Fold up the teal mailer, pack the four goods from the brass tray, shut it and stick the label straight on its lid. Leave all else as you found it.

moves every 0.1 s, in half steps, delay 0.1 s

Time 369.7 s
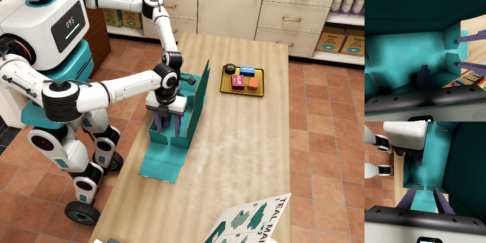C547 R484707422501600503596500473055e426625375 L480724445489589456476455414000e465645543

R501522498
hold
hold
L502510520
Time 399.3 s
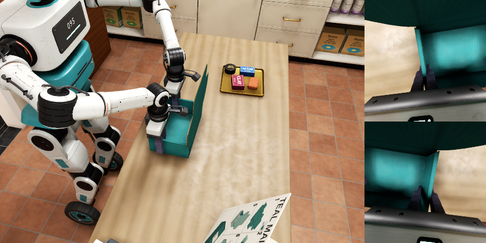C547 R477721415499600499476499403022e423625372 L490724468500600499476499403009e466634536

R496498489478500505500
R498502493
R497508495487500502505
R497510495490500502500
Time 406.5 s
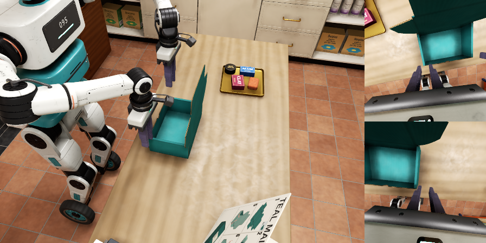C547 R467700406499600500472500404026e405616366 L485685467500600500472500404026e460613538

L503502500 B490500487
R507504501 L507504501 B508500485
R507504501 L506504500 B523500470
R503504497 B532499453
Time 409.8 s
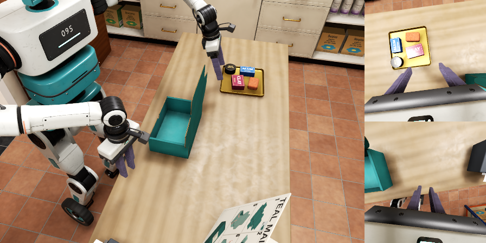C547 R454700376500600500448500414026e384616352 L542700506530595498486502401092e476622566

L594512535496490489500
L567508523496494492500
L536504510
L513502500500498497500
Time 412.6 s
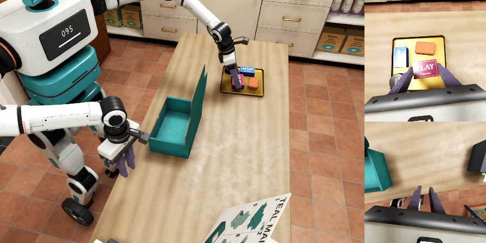C547 R454700376500600500448500414026e385616352 L561719513537593498495500400079e480631559

L453408476500502500500
L423422464500506500500
L402446454502506501500
L394460449500506503500
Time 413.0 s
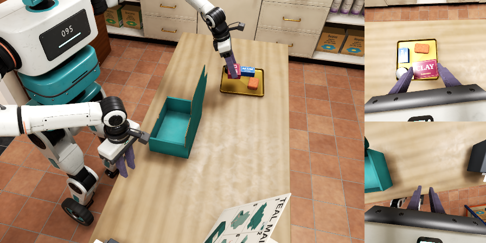C547 R454700376500600500448500414026e385616352 L551701508538592497493500400079e477624566

L393464447500508503500e490480512
L390464447499508502500e493480505
L390462447499506502500e498480496
L390464447500506503500
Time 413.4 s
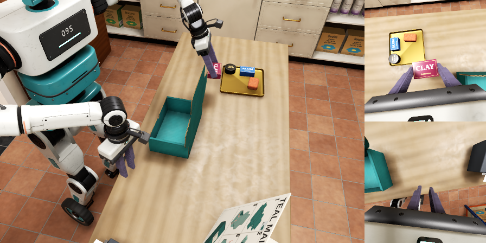C547 R454700376500600500448500414026e385616352 L528693497538592495488500401079e474620569

L394466442502508501500
L409478428502508501500
L429496411500506503500e534470419
L463522395500506503500
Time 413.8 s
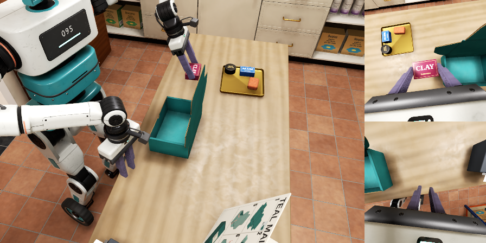C547 R454700376500600500448500414026e385616352 L508686487538592494484500401079e476616563

L495538385499508502500
L509548384497508500500
L510546388498506499500
L509536408498506499500
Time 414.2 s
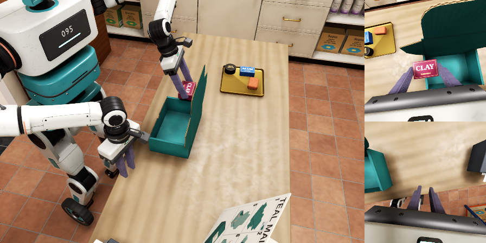C547 R454700376500600500448500414026e385616352 L502693461536593493478501402079e484615539

L507526433
L504514464
L502504488498502499500
hold
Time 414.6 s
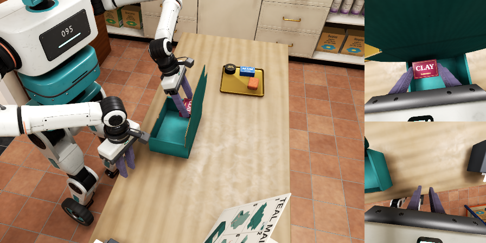C547 R454700376500600500448500414026e385616352 L503699446536593492476501403079e486618524

hold
hold
L502528501e501506496
L502558501
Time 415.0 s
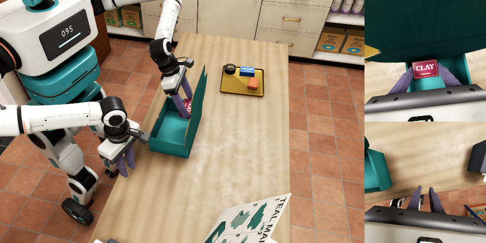C547 R454700376500600500448500414026e385616352 L504699446536593491475500403079e486619525

L500580500
L498584499
L500570500
L500546500498500499510
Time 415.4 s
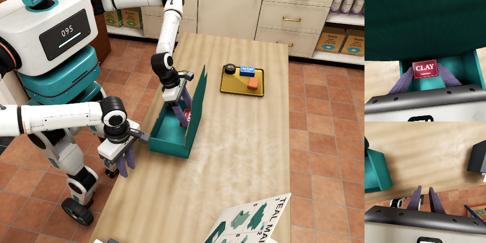C547 R454700376500600500448500414026e385616352 L504715446536593491475501403079e487626522

L500522500497500500509
L499506502500500500500
hold
hold
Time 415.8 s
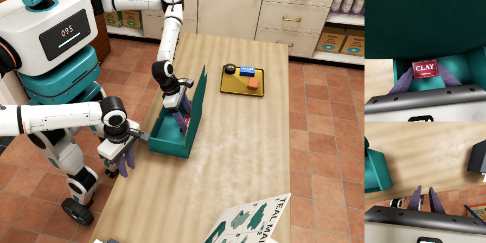C547 R454700376500600500448500414026e385616352 L504721446537593491475500403079e487630521

hold
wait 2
L500472500
L500440500e500464513
L499408510e496442523
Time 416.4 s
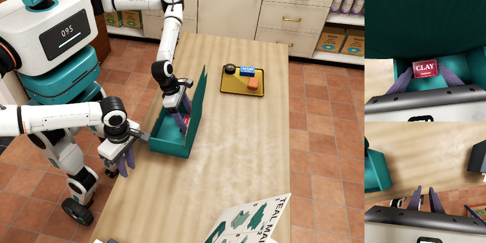C547 R454700376500600500448500414026e385616352 L504719446537593491475500403088e487629522

L497394529
L494422569
L492464609502500501497
L494494628
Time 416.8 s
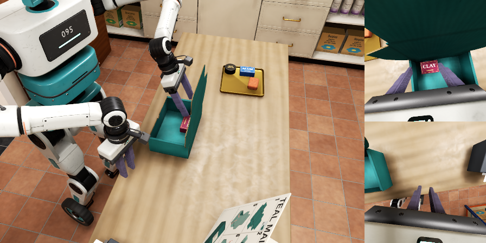C547 R454700376500600500448500414026e384617352 L503700453537592491475500403088e486618532

L502504630502498501496
L529508621e459514620
L560508608e455512603
L584508599502500501500e456514583
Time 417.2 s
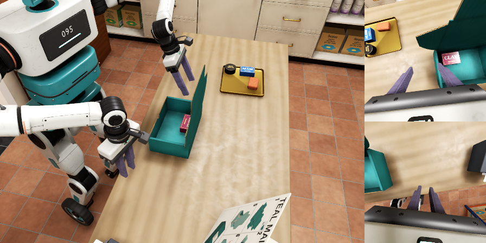C547 R454700376500600500448500414026e384616352 L503699477537593491475500403084e479620560

L596508591
L598508588500500500497
L600508587
L602506584
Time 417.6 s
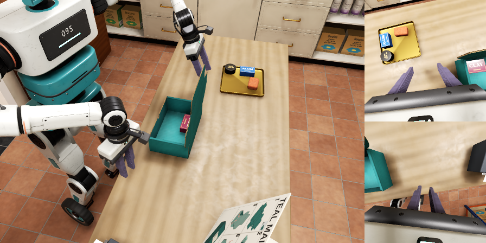C547 R454700376500600500448500414026e384616352 L525701501536593490475499403081e471623574

L604506575
L612508547e526494467
L621506515
L620502489
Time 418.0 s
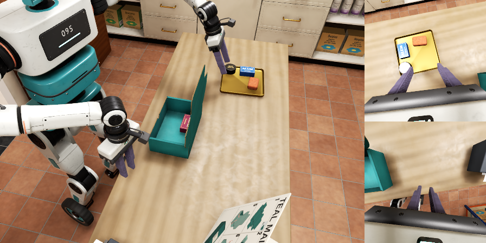C547 R454700376500600500448500414026e384616352 L545702515535593490475499403081e471625574

L612504476
L597502475
L578502479
L550502484
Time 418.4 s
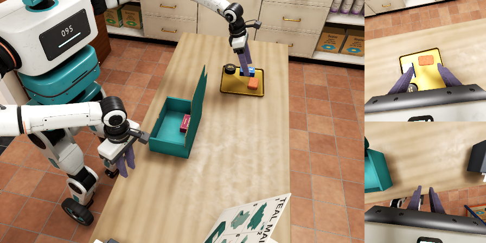C547 R454700376500600500448500414026e385616352 L572703513535593490475499403081e482627553

hold
L504500495
hold
hold
